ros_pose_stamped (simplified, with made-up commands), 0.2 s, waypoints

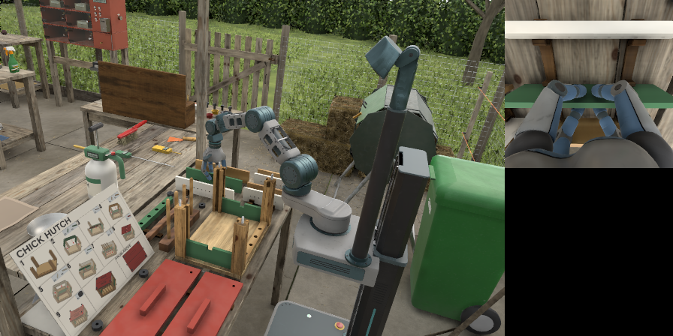R 661 -249 64, 0 0 -100, 71 -71 0, 21, tips 0 -19 158, 20 0 158, 0 20 158, -20 0 158. Base. Camera 4 1245 950, 26 -85 -45, -94 -33 8
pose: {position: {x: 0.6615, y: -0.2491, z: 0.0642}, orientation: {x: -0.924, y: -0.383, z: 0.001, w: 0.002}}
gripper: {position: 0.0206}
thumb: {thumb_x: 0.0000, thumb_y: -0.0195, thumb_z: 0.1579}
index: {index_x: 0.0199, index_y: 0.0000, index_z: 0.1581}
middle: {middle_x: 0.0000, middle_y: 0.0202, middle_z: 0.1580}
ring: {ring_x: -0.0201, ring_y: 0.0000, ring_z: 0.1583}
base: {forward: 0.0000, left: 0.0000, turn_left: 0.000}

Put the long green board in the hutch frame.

pose: {position: {x: 0.6615, y: -0.2491, z: 0.0641}, orientation: {x: -0.924, y: -0.383, z: 0.001, w: 0.002}}
gripper: {position: 0.0033}
thumb: {thumb_x: 0.0000, thumb_y: -0.0084, thumb_z: 0.1509}
index: {index_x: 0.0009, index_y: 0.0000, index_z: 0.1471}
middle: {middle_x: 0.0000, middle_y: 0.0022, middle_z: 0.1470}
ring: {ring_x: -0.0011, ring_y: 0.0000, ring_z: 0.1472}
base: {forward: 0.0001, left: 0.0000, turn_left: 0.000}
